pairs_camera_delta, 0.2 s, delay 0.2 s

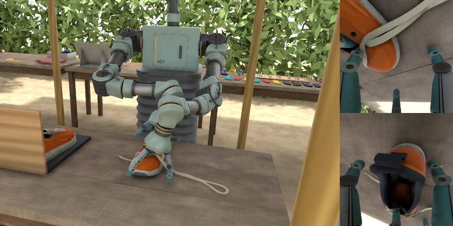R -75 128 1144, -34 90 29, 74 44 -50, 142, tips 0 -82 146, 71 41 147, -70 40 147. L -75 194 971, -33 87 37, 89 41 -18, 142, tips 0 82 147, 71 -41 147, -71 -41 147. Base. Camera 535, 5 -95 -32

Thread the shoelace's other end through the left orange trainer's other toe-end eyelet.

R: position x=-3 y=+6 z=-8 rotation rx=+0.4 ry=+0.1 rz=+0.0 thumb thumb_x=+0 thumb_y=+0 thumb_z=+0 index index_x=+0 index_y=+0 index_z=+0 middle middle_x=+1 middle_y=+0 middle_z=+0 | L: position x=+0 y=+2 z=+5 rotation rx=+0.2 ry=+0.0 rz=+0.1 thumb thumb_x=+0 thumb_y=+0 thumb_z=+0 index index_x=-2 index_y=+2 index_z=+1 middle middle_x=-1 middle_y=+1 middle_z=+0 | base forward=+0 left=+0 turn_left=+0.0
